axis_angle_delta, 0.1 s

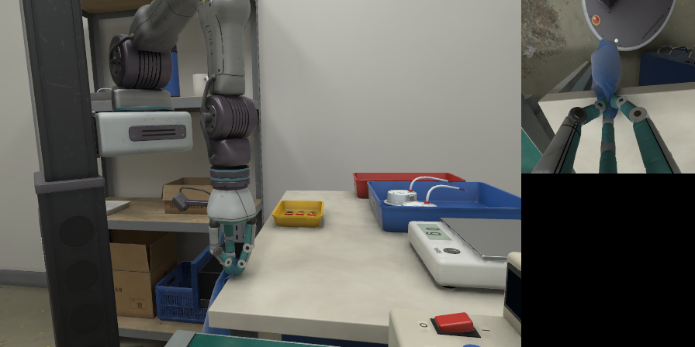R 91 -299 768, 0 3 -100, 98 18 1, 0, tips 0 -5 124, 7 4 125, -5 3 127. Camera -151 -757 987, 54 83 -14, 83 -55 -3

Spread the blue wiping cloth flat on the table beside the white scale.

position: 0.2 0.0 -0.1; rotation: 0.35 -0.84 0.41 0.1; gripper: 5.8; thumb: 0.0 3.3 -2.8; index: -3.8 -2.2 -4.4; middle: 4.2 -2.4 -4.8
